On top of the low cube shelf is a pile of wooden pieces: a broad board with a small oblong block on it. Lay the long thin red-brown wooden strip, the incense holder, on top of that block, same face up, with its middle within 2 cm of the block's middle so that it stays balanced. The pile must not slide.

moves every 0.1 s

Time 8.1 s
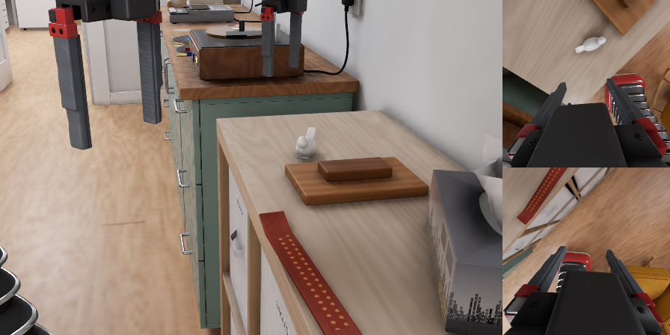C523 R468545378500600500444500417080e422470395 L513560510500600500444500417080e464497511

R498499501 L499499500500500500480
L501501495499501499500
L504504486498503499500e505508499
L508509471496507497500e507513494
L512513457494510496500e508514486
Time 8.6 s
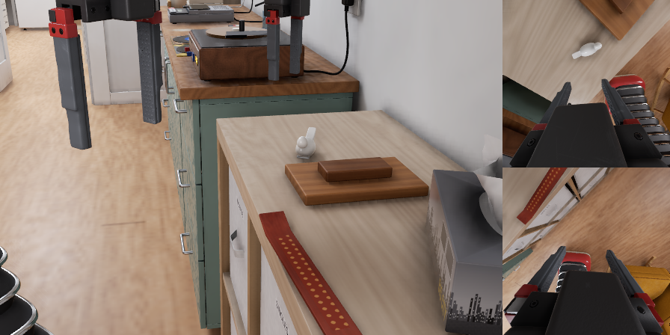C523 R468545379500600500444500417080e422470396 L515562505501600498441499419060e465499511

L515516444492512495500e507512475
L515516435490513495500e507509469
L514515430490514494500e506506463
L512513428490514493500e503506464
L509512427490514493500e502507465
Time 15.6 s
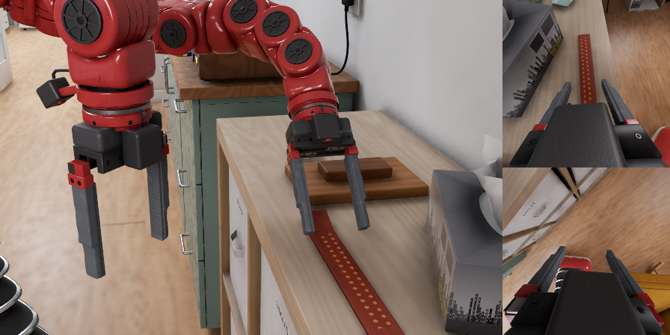C523 R468579378500600500444500417080e422504395 L527588407514571431402500480060e472535478

R498504501
L498500500
hold
hold
hold
L499500501
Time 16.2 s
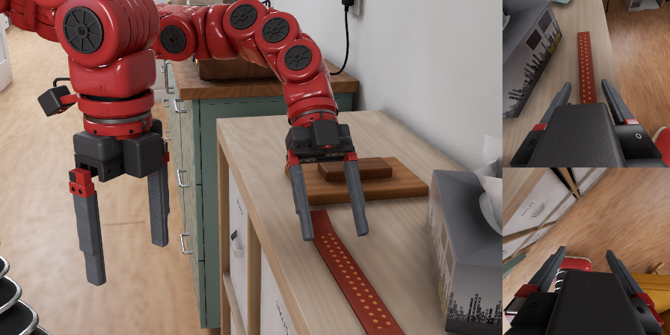C523 R468581378500600500444500417080e422505396 L527589407514571431402500480060e472536477

L499502501
L499503501
L498504500
L499504500
L499504501
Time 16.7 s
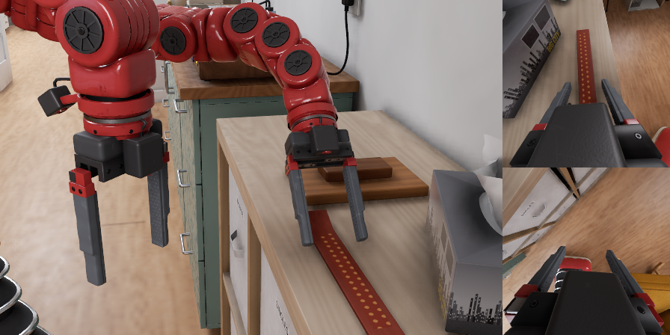C523 R468581378500600500444500417080e422505396 L526591407514571431402500480060e472537477

L499504501
L499504501
L499504501
L499504501
L498504501
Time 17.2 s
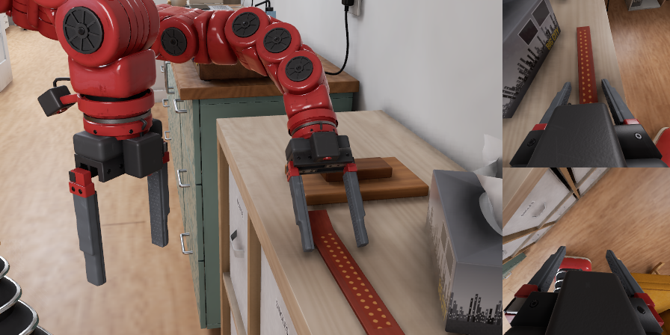C523 R468581378500600500444500417080e422505396 L527593407514571431402500480060e473537477

L498504500
L497504500
L498504501
L497506501
L498499501
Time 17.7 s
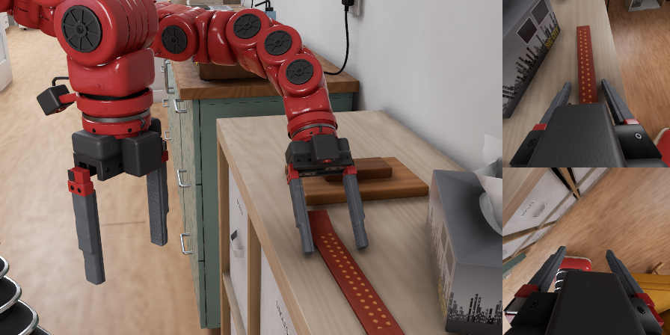C523 R468580379500600500444500417080e422505396 L527594407514570430402500480060e473537477

hold
hold
hold
hold
hold
L497498500
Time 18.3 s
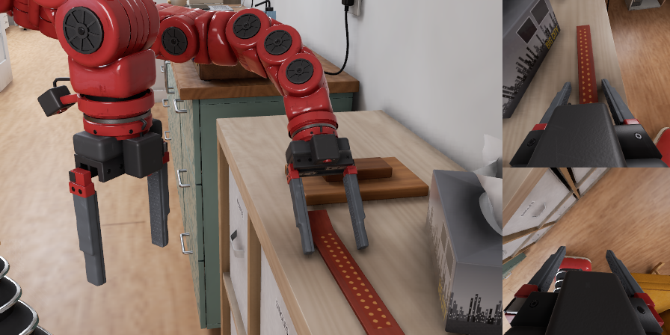C523 R468581378500600500444500417080e422505396 L527594407514571431402500480060e473537477

L497497500
L497497500500500500460
L498497501500500500460
L499497501500500500460
L499498501500500500460
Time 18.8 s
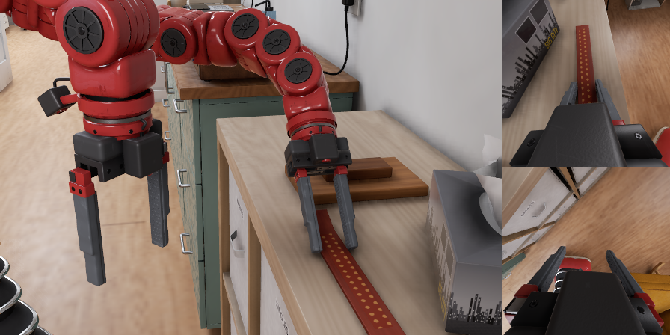C523 R468581378500600500444500417080e422505396 L526594407514571431402500480035e473538477

L499498500500500500490
L498498501500500500490
L498495501500500500490
L498491501
L498482500
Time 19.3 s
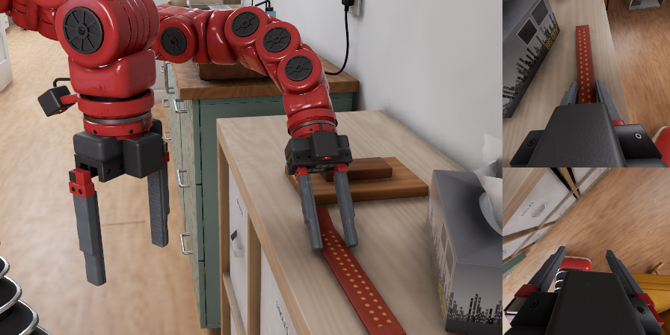C523 R468581378500600500444500417080e422505396 L526592407514571431402500480035e473537477

L499470500
L499464500499500499500
L499465501
L498473500
L500483501
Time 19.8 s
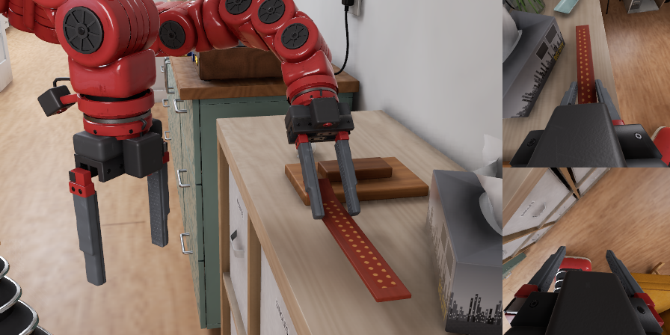C523 R468581378500600500444500417080e422505396 L526581407514571431402501480035e472534478

L499492501
hold
hold
hold
L499491502500496500500
L498483504500492500500
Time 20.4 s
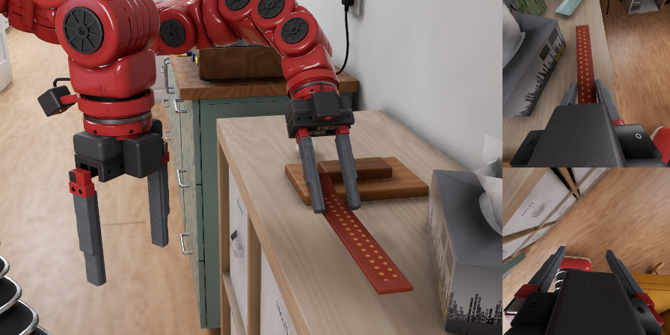C523 R468581378500600500444500417080e422505396 L526579408515571431402500479035e472534478

L496475509500487500500
L494471513500483500500
L492473520500479500500
L490475525499477500500
L490480529499476500500
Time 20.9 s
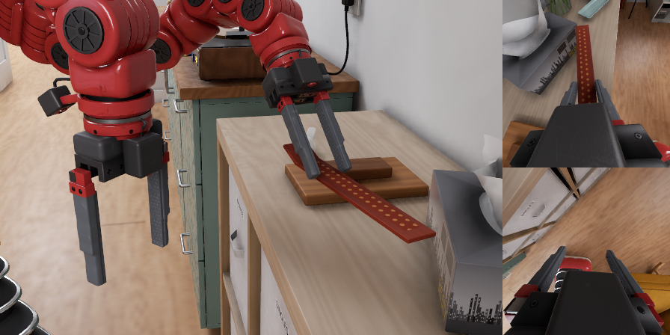C523 R468581378500600500444500417080e422505396 L524569414533571437411501454035e465539482

L490483531499476500500
L491487531500476500500
L493491533500476501500e486502519
L496492534500475500500e487499517
L498495534500475500500
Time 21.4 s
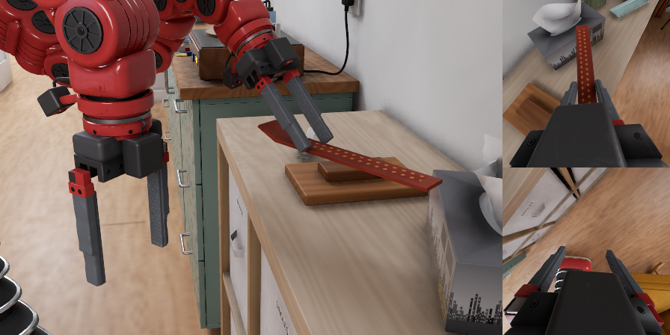C523 R468581378500600500444500417080e422505396 L521565427552571452432500427035e458542491

L500496534500475500500
L502498534499475500500
L504501535500475500500
L506504535500475500500
L508505534500475500500
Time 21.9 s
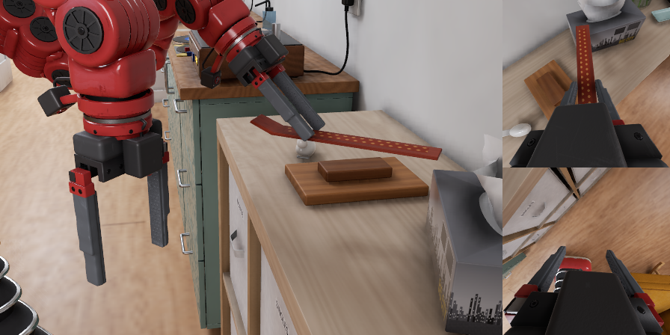C523 R468581378500600500444500417080e422505396 L522566441565571472460500408035e454543495

L510506533500475500500
L511509532500475500500
L512512531500475500500
L513516530500475500500
L513519528500475500500e495511477
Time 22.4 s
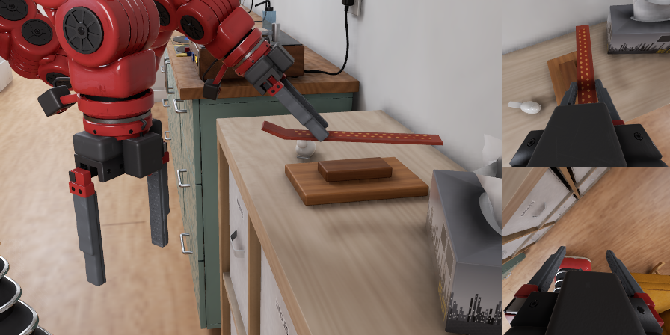C523 R468581378500600500444500417080e422505396 L528571453570571495494499400035e452544492

L512523524501476500500e494513473
L510525519501479499500e492513471
L506526513501483499500
L503521507501488499500
L500515504500493500500
